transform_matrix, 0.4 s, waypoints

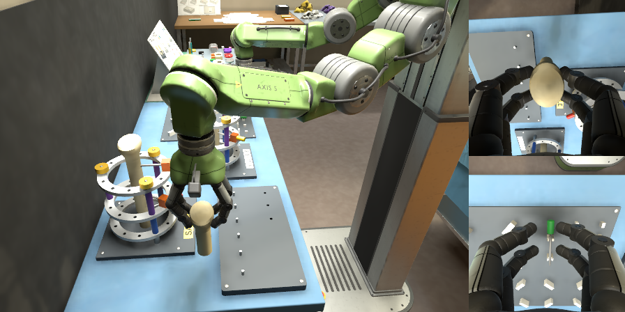R 404 -284 55, 0 0 -100, -2 100 0, 24, tips 18 -20 147, 18 20 146, -18 21 146, -18 -20 146. L 551 399 138, 0 0 -100, 100 -7 0, 31, tips 19 23 146, 18 -24 146, -18 -23 146, -18 24 146. Base. Camera 524 857 564, -6 -84 -54, -100 8 0
right matrix: -1.000 -0.025 0.002 0.404 -0.025 1.000 0.001 -0.284 -0.002 0.001 -1.000 0.055; gripper: 0.024; thumb: 0.018 -0.020 0.147; index: 0.018 0.020 0.146; middle: -0.018 0.021 0.146; ring: -0.018 -0.020 0.146
left matrix: 0.069 0.998 0.003 0.551 0.998 -0.069 0.003 0.399 0.003 0.003 -1.000 0.138; gripper: 0.031; thumb: 0.019 0.023 0.146; index: 0.018 -0.024 0.146; middle: -0.018 -0.023 0.146; ring: -0.018 0.024 0.146
base: 0.000 0.000 0.000

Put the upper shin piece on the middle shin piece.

right matrix: -1.000 -0.025 0.001 0.397 -0.025 1.000 0.002 -0.281 -0.001 0.002 -1.000 0.057; gripper: 0.025; thumb: 0.018 -0.021 0.147; ring: -0.018 -0.021 0.146
left matrix: 0.069 0.998 0.003 0.551 0.998 -0.069 0.003 0.399 0.003 0.002 -1.000 0.138; gripper: 0.017; thumb: 0.019 0.011 0.142; index: 0.018 -0.005 0.140; middle: -0.018 -0.006 0.140; ring: -0.018 0.006 0.140
